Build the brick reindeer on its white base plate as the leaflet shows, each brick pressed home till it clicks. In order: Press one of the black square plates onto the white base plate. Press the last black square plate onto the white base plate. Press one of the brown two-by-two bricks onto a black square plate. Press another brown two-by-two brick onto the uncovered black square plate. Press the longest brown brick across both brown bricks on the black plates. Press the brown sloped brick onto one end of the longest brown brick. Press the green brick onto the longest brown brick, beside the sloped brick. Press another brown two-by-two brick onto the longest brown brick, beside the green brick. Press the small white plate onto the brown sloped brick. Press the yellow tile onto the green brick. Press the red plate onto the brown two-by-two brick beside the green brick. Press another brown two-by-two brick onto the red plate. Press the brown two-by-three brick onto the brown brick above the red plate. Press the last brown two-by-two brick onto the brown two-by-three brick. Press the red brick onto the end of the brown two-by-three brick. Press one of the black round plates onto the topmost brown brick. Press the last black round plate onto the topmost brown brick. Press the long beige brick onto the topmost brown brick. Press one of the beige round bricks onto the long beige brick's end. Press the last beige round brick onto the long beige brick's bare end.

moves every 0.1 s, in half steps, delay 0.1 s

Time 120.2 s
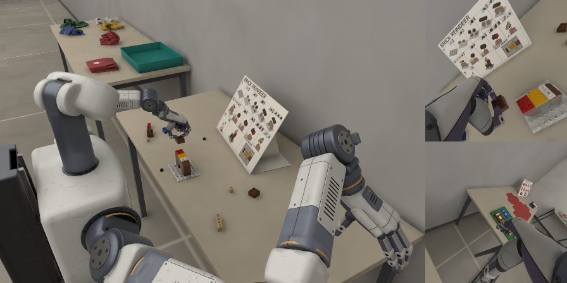C532 R572637362500600500581500441096t515488623i521606624m504606625r487607622l472604602e514614307 L460692554500600501409500458007t518470607i518439609m507455563r490458556l478459551e356636531

L503506442
L502516466500498500500
L502516484t499495497i502509495
L500510496t499498498i501506496m500499499r500499499l500499499
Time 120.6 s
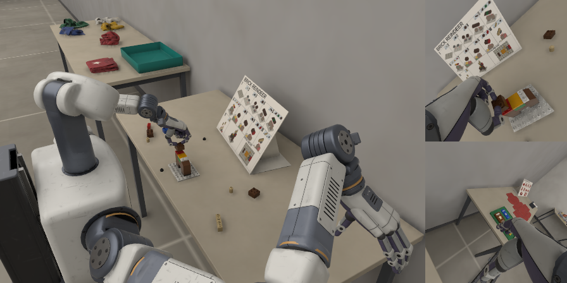C532 R572637362500600500581500441096t515488623i521606624m504606625r487607622l472604602e514614307 L460693543500600501410500457007t518470607i518439609m507455563r490458556l478459551e355635530

L500506500t499499498i501506497r500499500
Lm500500501r500500501l501500500
Ll501501501
Li501505497
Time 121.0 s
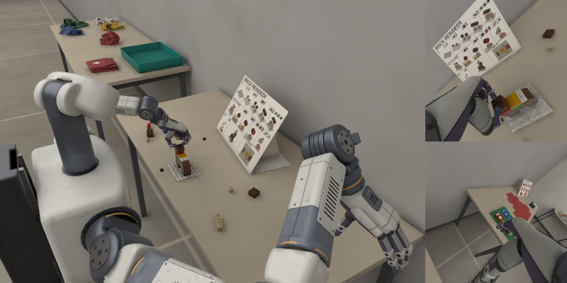C532 R572637362500600500581500441096t515488623i521606624m504606625r487607622l472604602e514614307 L460694542500600500410500457008t518470606i518439608m507455563r490457556l478458551e356635530

hold
hold
hold
L500502500499508498500e493506499
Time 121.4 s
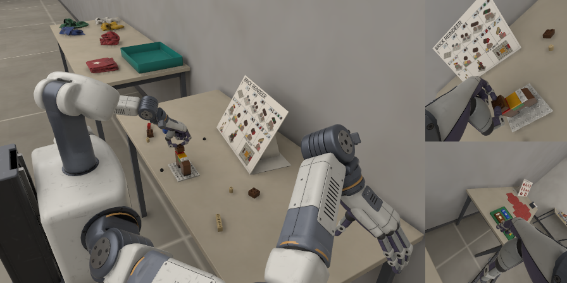C532 R572637362500600500581500441096t515488623i521606624m504606625r487607622l472604602e514614306 L460694542500600500410500457008t518470606i518439608m507455564r490457557l479459552e356635530

L499504503500514496500e493498494
L499504503500510496500
hold
L502502499
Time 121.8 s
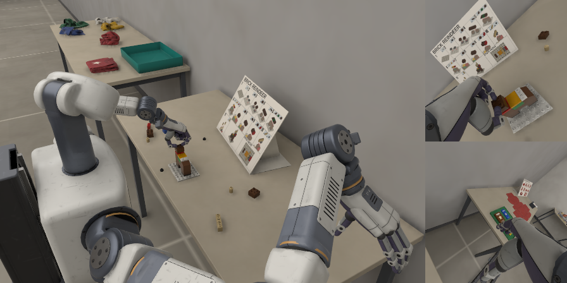C532 R572637362500600500581500441096t515488623i521606624m504606625r487607622l472604602e514614307 L460695543502600500407502463008t518470606i518439608m507455564r490457557l479459552e355635530

L500506500
L500512500
L497518499
L497522499i501506497
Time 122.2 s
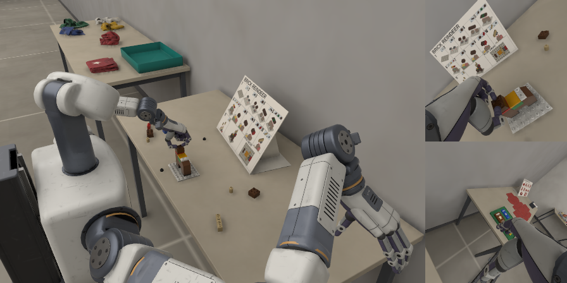C532 R572637362500600500581500441096t515488623i521606624m504606625r487607622l472604602e514614307 L460696543503600500407503463008t518470606i518439608m507455564r490457557l479459552e355635530

L497526499t498497499i501507497
L497522499t499497499m500500499r500500499
Lt499496499i502509497
Lt500495498r500499499
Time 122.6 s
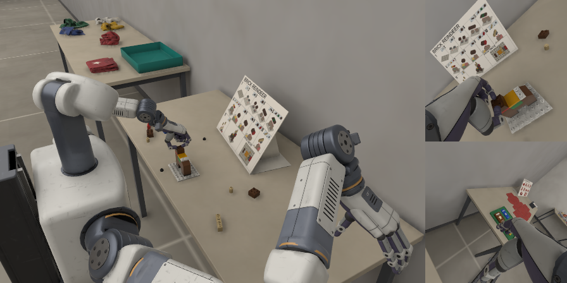C532 R571637362501600500581500441096t515488623i521606624m504606625r487607622l472604602e514614307 L460697543503600501407503463008t518469605i518437607m507455563r490458557l479459552e355634530

Lt500494498i502511497l500499499
hold
L499522498
L499520498t500495498i501508497
L500510500t500498499i500503499
L500502500t500501500i500499500
L500498500t500504501i500497500
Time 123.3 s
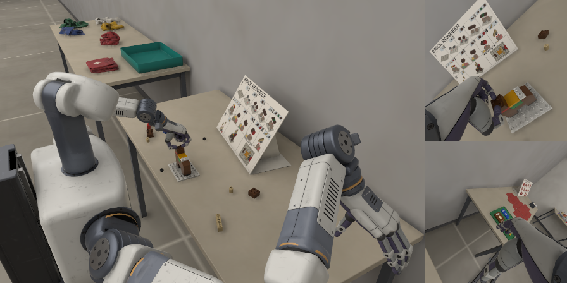C532 R572637362501600500581500441096t515488623i521606624m504606625r487607622l472604602e514614306 L460697543503600500407503463008t518469606i518437607m507455563r490457556l478458551e354634530

L500494500t500506501i500495500
L500486500t499510500i499488500m500501505r500502503l500500503
L499478503i499491500m500502507r500501503l500501504
L491470515t499505500i499494500m500502508r500502506l501503506
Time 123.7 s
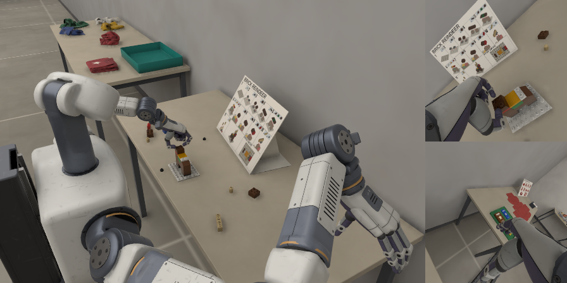C532 R572637362500600500581500441096t515488623i521606624m504606625r487607622l472604602e514614307 L460695543502600500407502463019t518477606i517429607m507456565r490458557l478458552e354634529

L480466533500502500500m500500506r500501503l500502503
L462478558500504500500m500499504
L449498577500506500500r500500502l501501503e474486481
L442516587500506500500m500500502l501501503
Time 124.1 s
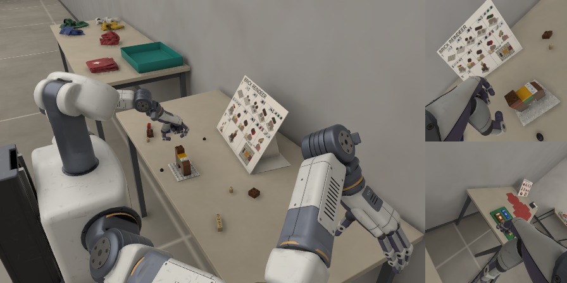C532 R572637362500600500581500441096t515488623i521606624m504606625r487607622l472604602e514614306 L454690551502600500406502465024t517480606i517426607m507456573r490459561l478460556e351631527

L443522589501506502500
L443528589501508502500r500500502
L444528586501508502500l500500501
L444528586501508502500r500500502
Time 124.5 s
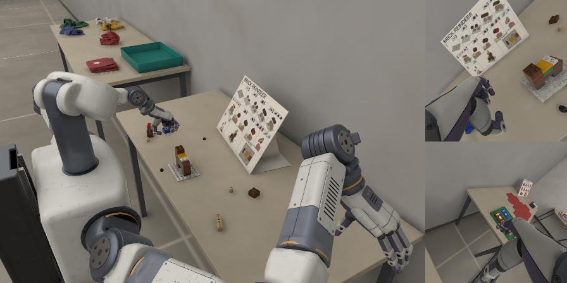C532 R572637362500600500581500441096t515488623i521606624m504606625r487607622l472604602e514614306 L442694570502600500405502470024t517480606i517426607m507457574r490459564l479461559e348630525

L444530586501508502500
L444534586501508502500r500501501
L444534586501506502500
L445534583501506502500
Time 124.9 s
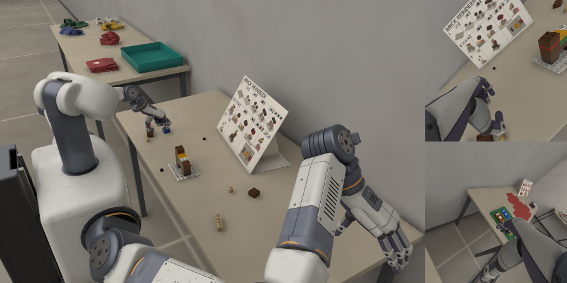C532 R572637362500600500581500441096t515488623i521606624m504606625r487607622l472604602e514614306 L431701588501600500403501475024t517480606i517426607m507457574r490460566l479461560e351633527

L445534583501506502500
L452534574
L461532561501504502500
L472530541
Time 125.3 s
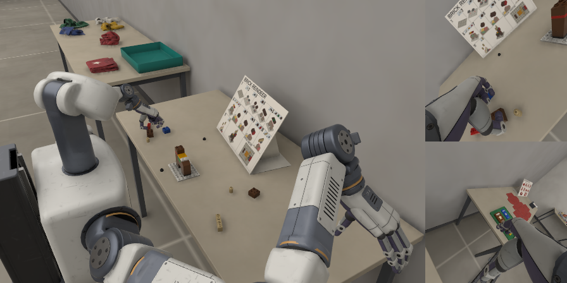C532 R572637362500600500581500441096t515488623i521606624m504606625r487607622l472604602e514614306 L420708604500600499402500478024t517480606i517426607m507457574r490460566l479461560e358639532

L483526525
L490518513
L495512504
hold
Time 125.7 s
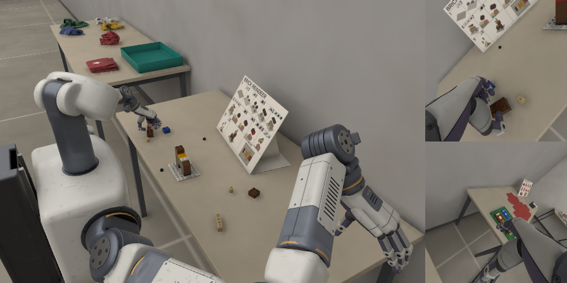C532 R572637362500600500581500441096t515488623i521606624m504606625r487607622l472604602e514614306 L417712608500600500402500479024t517480606i517426607m507457574r490460566l479461560e363643534

hold
hold
L500510500t500496500i500505500
L499518498
L499516498
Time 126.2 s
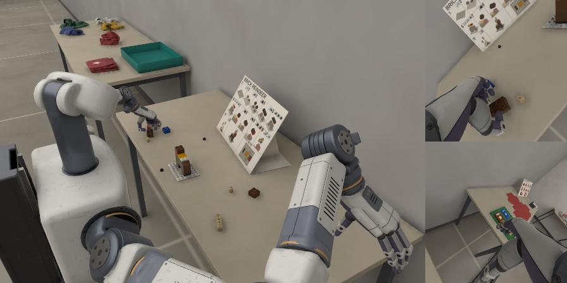C532 R572637362500600500581500441096t515488623i521606624m504606625r487607622l472604602e514614306 L417713608500600500402500479023t517480606i517427607m507457574r490460566l479461560e363643534

Lt500497500i500505500
hold
Lt500498500i500505500
Lt500498500i500505500
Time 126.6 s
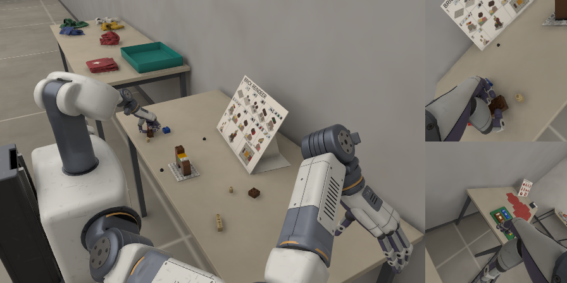C532 R572637362500600500581500441096t515488623i521606624m504606625r487607622l472604602e514614306 L417715608500600500402499479015t517475606i517433607m507457574r490460566l479461560e364644535

Lt501497500i501505500
Lt501496500i501505500
Lt501496500i501505500
Lt500496500i500505500
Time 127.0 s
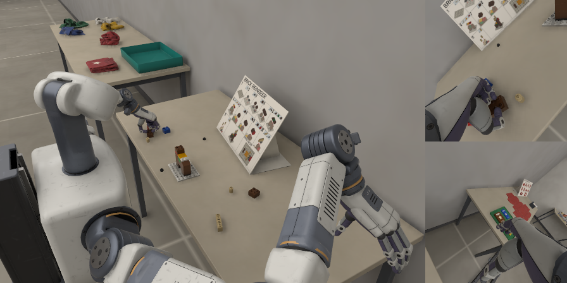C532 R572637362500600500581500441096t515488623i521606624m504606625r487607622l472604602e514614306 L417715608500600500402499479009t517472606i518439608m507457574r490460566l479461560e364644535

Lt500499499i500502499
L500502500t500496497i501505497m500500497r500499498l500499498
Lt501493496i502507495r500500497l501500497
Lt500496498i501504497m500500497
Lt500498498m500500497r500500497l501499497
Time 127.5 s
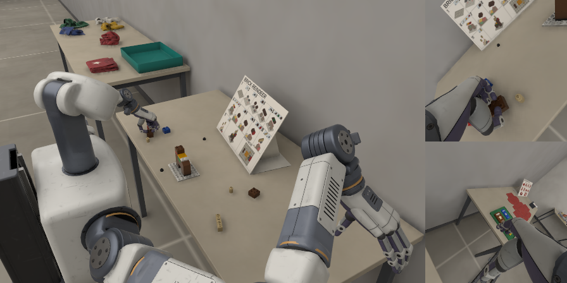C532 R572637362500600500581500441096t515488623i521606624m504606625r487607622l472604602e514614307 L417715608500600500402500479007t518471607i518439608m507457572r490459564l479461558e364644535

L502502499m500500497r500500497l500500497
Lm500500497
Lm500500497r500500497l500500498
Lm500500497l500499498
Lm500500497r499499498
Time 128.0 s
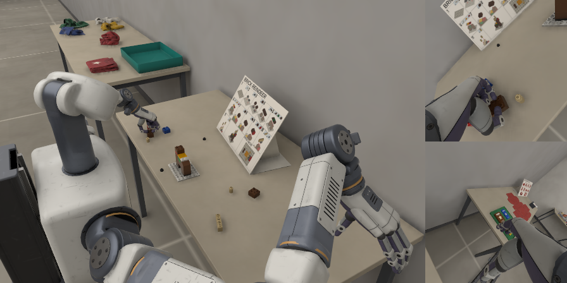C532 R572637362500600500581500441096t515488623i521606624m504606625r487607622l472604602e514614306 L417715608500600500402500479007t518470606i518439608m507457568r491460560l479461554e364644535

Lm500500497r499499498l500499498
L500498500
L500492500
L503476497m500499499r500498499l500499499
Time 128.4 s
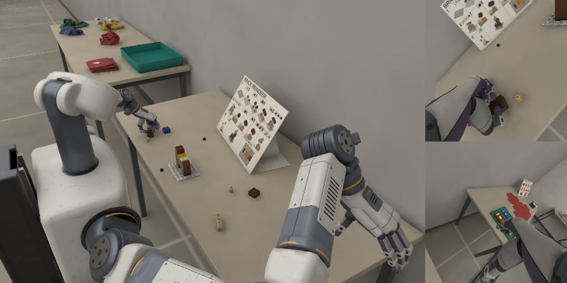C532 R572637362500600500581500441096t515488623i521606624m504606625r487607622l472604602e514614306 L417715608499600500402499479008t518470606i518439608m507457564r490459558l478459552e364644535

L507458490
L518444472502498499500
L536438447500494500500
L548442426499492498500
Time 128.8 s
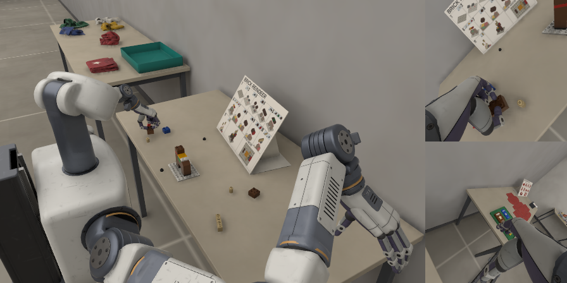C532 R572637362500600500581500441096t515488623i521606624m504606625r487607622l472604602e514614306 L419708606500600500402500479008t518470606i518439608m507456563r490457557l478458551e360640533

L555452417499490498500t499498498i501506497
L558460413500490500500t499497498e462476473
L561464410500490500500t499496498i501507497
L559468410499490498500t500495497i502508496m500499499r500500499
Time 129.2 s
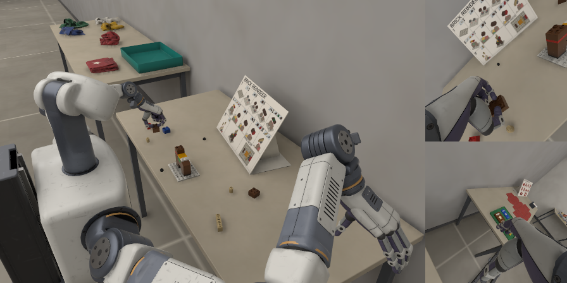C532 R572637362500600500581500441096t515488623i521606624m504606625r487607622l472604602e514614307 L430697589500600501404500472008t518470607i518439608m507456563r490457557l478458551e351633527

L561472410497490499500t500494497i502509496
L562472409497490499500t500494496
L561474410498490501500
L561476410500490500500
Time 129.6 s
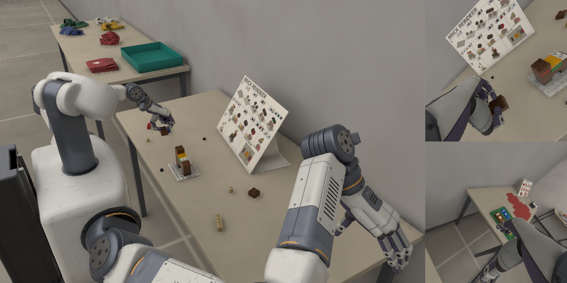C532 R572637362500600500581500441096t515488623i521606624m504606625r487607622l472604602e514614307 L442691570500600500406500465008t518470607i519438608m507455563r490457556l478458551e348630525

L560480408499490498500
L558484413497492499500
L552492425497494499500
L538502444
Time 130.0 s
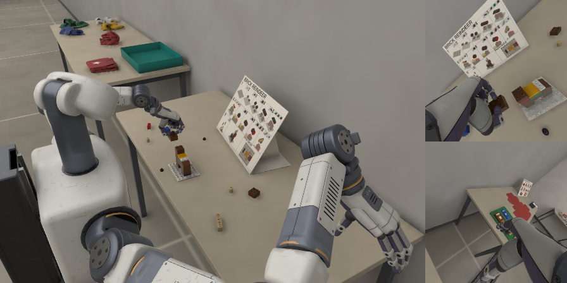C532 R572637362501600500581500441096t515488623i521606624m504606625r487607622l472604602e514614307 L454686552500600500409500459008t518470607i518438609m507455562r490457556l478458551e351631527

L525512463
L513516479
L505514491
L502508499
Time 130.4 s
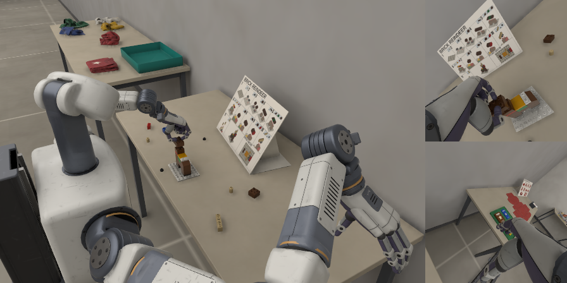C532 R572637362500600500581500441096t515488623i521606624m504606625r487607622l472604602e514614307 L460688543500600500409500458008t518470607i518438609m507455562r490457556l478458551e355635530

L500504500
hold
hold
hold
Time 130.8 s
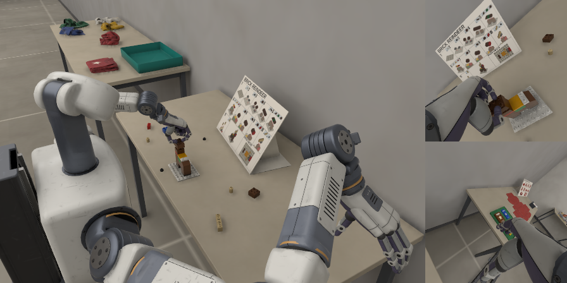C532 R572637362500600500581500441096t515488623i521606624m504606625r487607622l472604602e514614306 L460689542500600500409500458008t518470607i518438609m507455562r490457556l478458551e355635530

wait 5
L500498500
Lt499495497i501510494r500499500
hold
hold
L496502502502502499500
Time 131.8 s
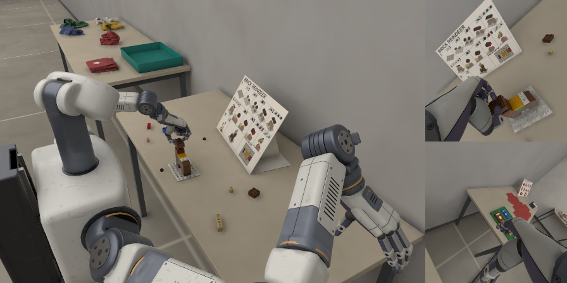C532 R572637362500600500581500441096t515488623i521606624m504606625r487607622l472604602e514614306 L461689542500600500409500458008t518470607i518438608m507455562r490457556l478458551e355635530

L495504504503506497500
L496504502503506497500
L500504500
hold
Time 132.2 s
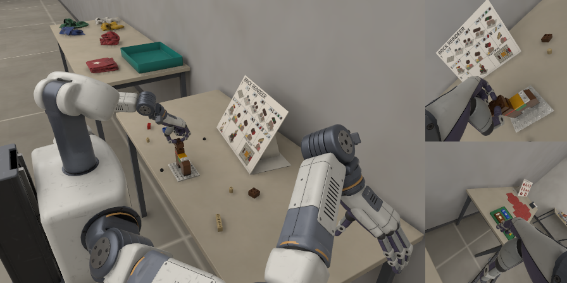C532 R572637362500600500581500441096t515488623i521606624m504606625r487607622l472604602e514614306 L460689543502600501408502461008t518470607i518439608m507455562r490457556l478458551e354634529

L500506500
L500512500
L497518499
L497524499
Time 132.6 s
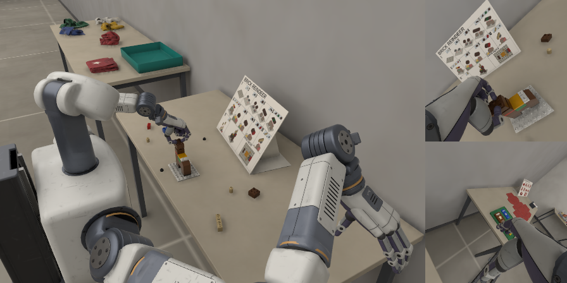C532 R572637362500600500581500441096t515488623i521606624m504606625r487607622l472604602e514614306 L460690543502600501408503461008t518469606i518438608m507455562r490457556l478458551e354634529

L497528499
L497528499
Lt501494498i502510497
L497526499
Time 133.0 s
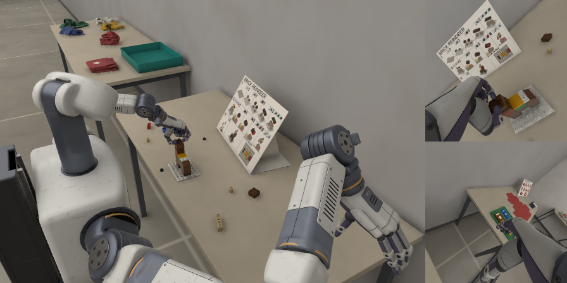C532 R571637362501600500581500441096t515488623i521606624m504606625r487607622l472604602e514614306 L460691543503600502408504461008t518469605i518437607m507455562r490457556l478458551e354634529

hold
hold
L497512499
L497500499
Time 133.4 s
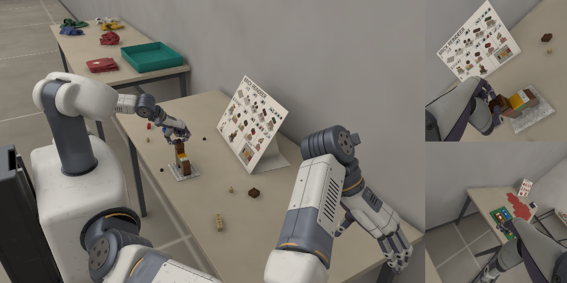C532 R571637362501600500581500441096t515488623i521606624m504606625r487607622l472604602e514614306 L460691543503600502408504461008t518469605i518437607m507455562r490457556l478458551e354633529

L499498498500502500500
L499498498502504499500
L499500498
hold
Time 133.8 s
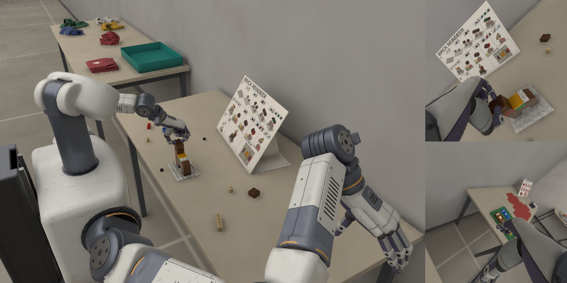C532 R572637362500600500581500441096t515488623i521606624m504606625r487607622l472604602e514614307 L460690543503600502407504463008t518469607i518438608m507455562r490457556l478458551e353633529

L503504501
hold
L500504500t500495497i501508496
Lt500496497
L497504499t500497498i501507497
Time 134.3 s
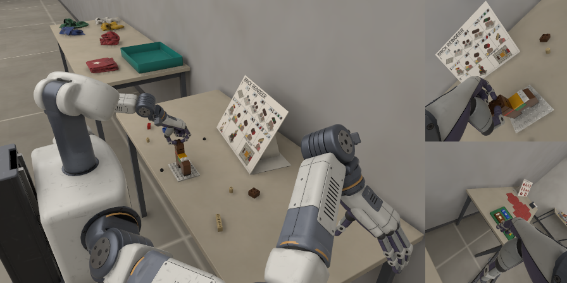C532 R572637362501600500581500441096t515488623i521606624m504606625r487607622l472604602e514614306 L460691543503600502407504463008t518469607i518438608m507455562r490457556l478458551e354633529

L498504501t500496497i501507496
L498506501t500495497i502508496
Lt500494496i502509495
L498514501
L500520500500500500500
L497526499
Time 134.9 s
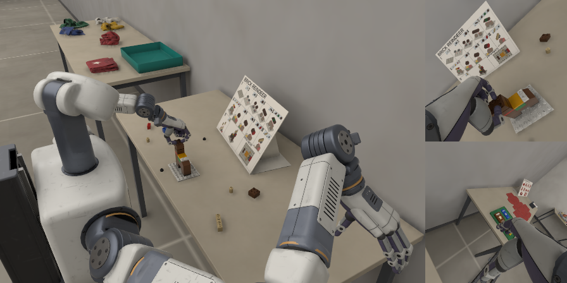C532 R572637362500600500581500441096t515488623i521606624m504606625r487607622l472604602e514614306 L460691543503600502407504463008t519469606i518438608m507455562r490457556l478458551e353633529

L497526499
L497526499
L497526499
hold
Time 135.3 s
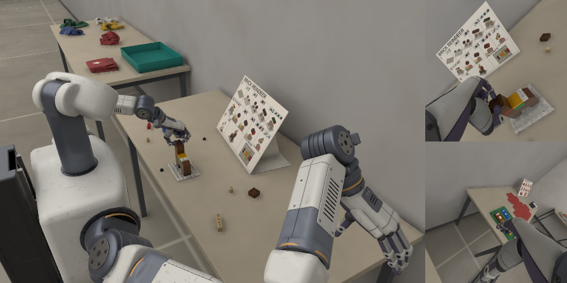C532 R571637362501600500581500441096t515488623i521606624m504606625r487607622l472604602e514614306 L460692543505600503407505463008t518469604i518436607m507455562r490457556l478458551e353633529

hold
L500514500t500498500i501506499
L501502502t500500501i500501500
L501498502t500502500i500498500
L500496500t499505500i499495500
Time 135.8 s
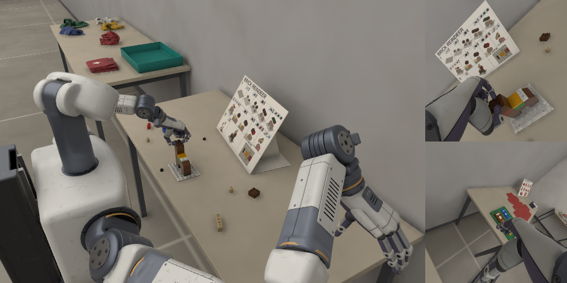C532 R572637362500600500581500441096t515488623i521606624m504606625r487607622l472604602e514614306 L460692543503600502407504463008t519469605i518437607m507455562r490457556l478458551e353633529

L500488500t499510501i499489500m500501503r500501502l500501501
L504480498t498510502i498491500m500501506r500502505l501503503
L517470490500498500500t499506501r500501504l501502505
L537468475500496500500i499499500m500500506r500503504l500501503
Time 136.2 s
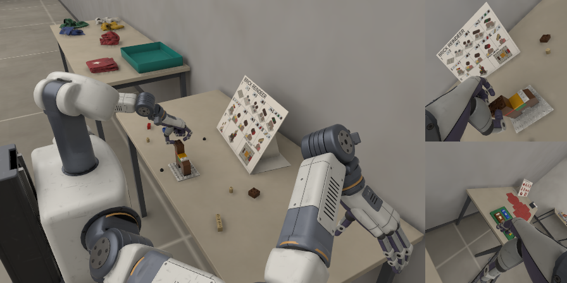C532 R572637362501600500581500441096t515488623i521606624m504606625r487607622l472604602e514614307 L460689543503600502407504463022t517479606i517427607m507456567r490458559l478460553e353633529

L566486457500492500500t500501500m500500506r500502504l500500502
L589508445498486501500i500500501m500501505l500500502
L598524439498482501500e622582544
L598532439501482502500r500500502e633574533
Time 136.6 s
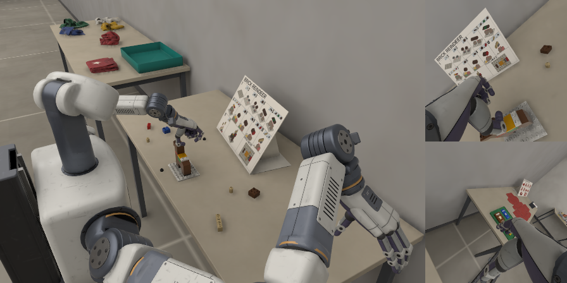C532 R572637362501600500581500441096t515488623i521606624m504606625r487607622l472604602e514614307 L474687533503600501410503456024t517480606i516426607m507456573r490460564l478461556e366643535

L597534437501484502500l500500502e640572519
L595536438498484501500e638566505
L595540438498484501500r500499501
L593540439500484500500l501500501
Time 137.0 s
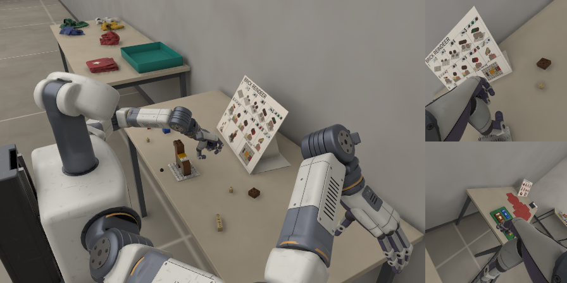C532 R572637362500600500581500441096t515488623i521606624m504606625r487607622l472604602e514614307 L494695521502600501417502445024t517480607i516426608m507457574r490460565l478461558e394658540

L593542439500484500500l501500501
L593540439501484502500
L593540439499484503500
L593540439498486501500
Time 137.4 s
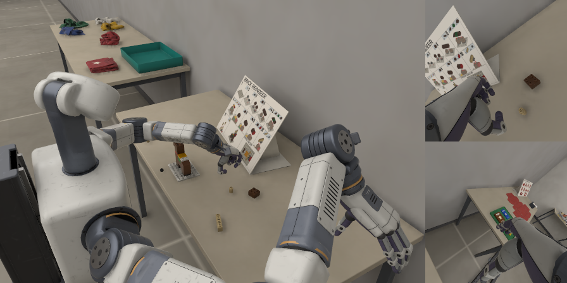C532 R572637362501600500581500441096t515488623i521606624m504606625r487607622l472604602e514614307 L514703508500600501423501436024t517480606i516426608m507457574r490460566l479461559e420669534

L583538446500488500500e591520449
L567532455502492499500
L549524467
L532518479499498498500
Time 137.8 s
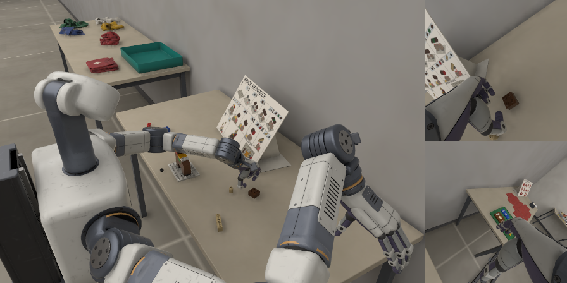C532 R572637362500600500581500441096t515488623i521606624m504606625r487607622l472604602e514614307 L530710497499600500429500430024t517480606i516426608m507457574r490460566l479461559e440674524

L517512490
L509510496
hold
hold
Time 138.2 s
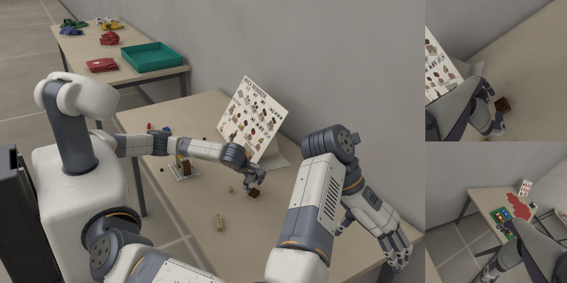C532 R572637362500600500581500441096t515488623i521606624m504606625r487607622l472604602e514614307 L533713495500600500429500430024t517480606i516426608m507457574r490460566l479461559e444675520

L500500500
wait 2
L499510498t500496500i501505500
L499518498
L499516498i501505500
Lt500497500i500505500
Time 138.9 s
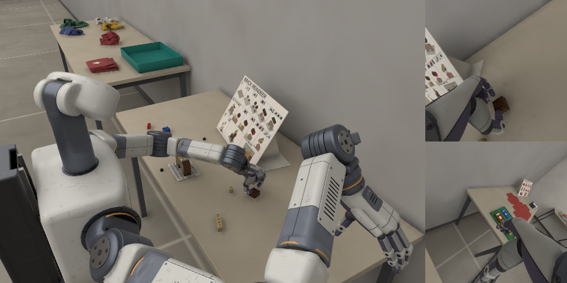C532 R572637362500600500581500441096t515488623i521606624m504606625r487607622l472604602e514614306 L533715495500600500429500430020t517478607i517429608m507457574r490460566l479461559e444676520

L500502500t500497500i500505500
Li500505500
Lt501497500i501505500
Lt501497500i501505500
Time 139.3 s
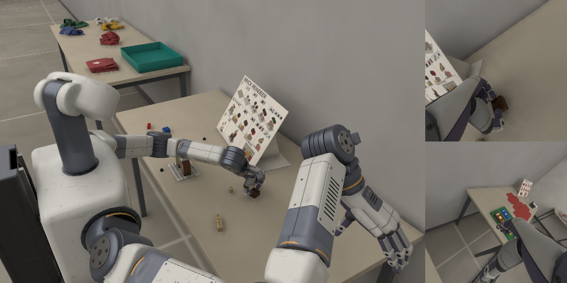C532 R572637362500600500581500441096t515488623i521606624m504606625r487607622l472604602e514614306 L533716495500600500429500430013t517474607i517435608m507457574r490460566l479461559e443677519

Lt500497500i500503500
Lt500498498i500503498
Lt500493497i501507497m500500497r500500497l500500498
Lt501493497i502508496
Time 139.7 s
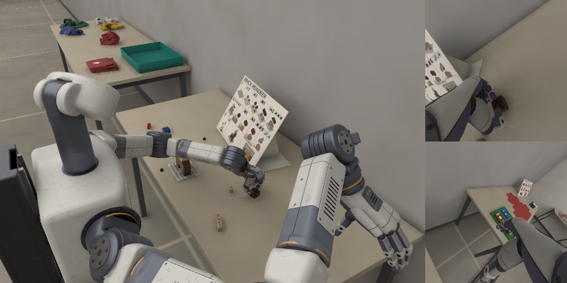C532 R572637362500600500581500441096t515488623i521606624m504606625r487607622l472604602e514614306 L533716495500600500429500430009t517472607i518439608m507457574r490460566l479461559e443677519

Lt501496499i501505499m500500497l501500497
Lm500500497r500500497
L500500500t500497498m500500497l501499498
L498496501i501505497m500500497r500500497l500500498
